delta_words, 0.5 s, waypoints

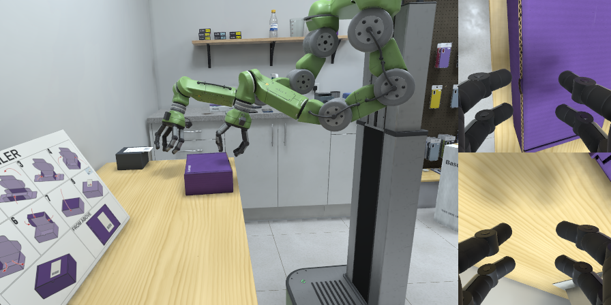R -258 291 1179, -31 89 -34, 77 2 -64, 40, tips 18 -28 146, 18 28 147, -18 28 147, -18 -28 146. L -12 281 1087, -34 94 -2, -94 -34 -8, 42, tips 18 29 146, 18 -29 146, -18 -29 146, -18 29 146. Base. Camera 404, -1 26 97, 100 4 0

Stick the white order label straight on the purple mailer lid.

R left 11 up 2 away 26 tipnear 7 cw 20 tipright 1 open 1t500500500i500500500m500500500r500500500 L left 95 up 34 near 44 tipright 7 close 4t500500500i500501500m500501500r500499500 B500500500
